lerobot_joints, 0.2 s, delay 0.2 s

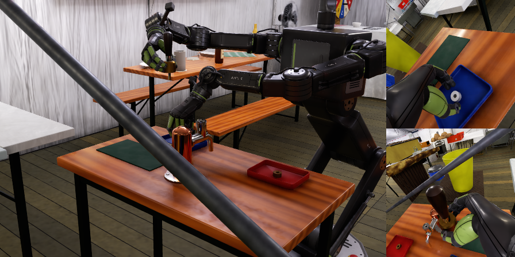R joints 94 40 -77 65 -61 55 -154, 638 -138 1089, -13 76 -64, 99 17 0, 34, tips 15 22 124, 24 70 125, 6 71 125, -10 43 56, -22 42 51. L joints 77 -12 -85 58 43 -72 64, 564 -166 835, -1 0 -100, -98 19 1, 36, tips 15 -19 125, 23 -70 125, 7 -71 126, -10 -40 66, -21 -39 60. Torso joints 348. Camera 1394 941 1315, -59 -74 -31, -78 62 1
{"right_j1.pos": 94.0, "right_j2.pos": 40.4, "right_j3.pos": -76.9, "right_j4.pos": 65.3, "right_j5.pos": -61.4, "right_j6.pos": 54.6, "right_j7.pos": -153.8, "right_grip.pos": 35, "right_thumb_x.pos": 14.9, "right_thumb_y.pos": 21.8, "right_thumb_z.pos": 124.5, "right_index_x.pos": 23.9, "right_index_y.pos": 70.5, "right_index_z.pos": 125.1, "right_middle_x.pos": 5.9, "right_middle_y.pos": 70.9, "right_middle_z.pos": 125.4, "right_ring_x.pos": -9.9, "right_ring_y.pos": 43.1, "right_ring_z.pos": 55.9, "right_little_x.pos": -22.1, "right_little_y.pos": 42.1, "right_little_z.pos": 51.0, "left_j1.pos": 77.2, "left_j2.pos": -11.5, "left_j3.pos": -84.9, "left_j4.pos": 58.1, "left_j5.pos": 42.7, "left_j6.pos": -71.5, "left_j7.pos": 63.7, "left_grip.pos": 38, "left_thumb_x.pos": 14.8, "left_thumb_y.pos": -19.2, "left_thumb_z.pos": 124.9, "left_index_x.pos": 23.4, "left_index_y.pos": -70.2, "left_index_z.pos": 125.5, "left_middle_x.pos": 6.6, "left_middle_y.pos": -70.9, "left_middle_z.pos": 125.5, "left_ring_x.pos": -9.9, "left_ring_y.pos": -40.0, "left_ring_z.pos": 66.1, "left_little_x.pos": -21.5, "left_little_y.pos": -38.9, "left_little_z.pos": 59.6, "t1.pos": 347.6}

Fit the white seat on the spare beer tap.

{"right_j1.pos": 94.1, "right_j2.pos": 40.4, "right_j3.pos": -76.9, "right_j4.pos": 65.2, "right_j5.pos": -61.4, "right_j6.pos": 54.7, "right_j7.pos": -153.8, "right_grip.pos": 20, "right_thumb_x.pos": 17.0, "right_thumb_y.pos": 42.2, "right_thumb_z.pos": 119.4, "right_index_x.pos": 22.6, "right_index_y.pos": 60.6, "right_index_z.pos": 123.5, "right_middle_x.pos": 6.1, "right_middle_y.pos": 60.9, "right_middle_z.pos": 122.3, "right_ring_x.pos": -10.0, "right_ring_y.pos": 43.4, "right_ring_z.pos": 55.6, "right_little_x.pos": -21.7, "right_little_y.pos": 42.1, "right_little_z.pos": 51.2, "left_j1.pos": 76.2, "left_j2.pos": -11.1, "left_j3.pos": -86.4, "left_j4.pos": 58.4, "left_j5.pos": 42.3, "left_j6.pos": -70.4, "left_j7.pos": 64.8, "left_grip.pos": 5, "left_thumb_x.pos": 14.8, "left_thumb_y.pos": -29.2, "left_thumb_z.pos": 125.0, "left_index_x.pos": 23.5, "left_index_y.pos": -60.2, "left_index_z.pos": 125.6, "left_middle_x.pos": 6.6, "left_middle_y.pos": -62.2, "left_middle_z.pos": 125.7, "left_ring_x.pos": -10.0, "left_ring_y.pos": -39.9, "left_ring_z.pos": 65.7, "left_little_x.pos": -20.6, "left_little_y.pos": -38.9, "left_little_z.pos": 59.5, "t1.pos": 346.9}
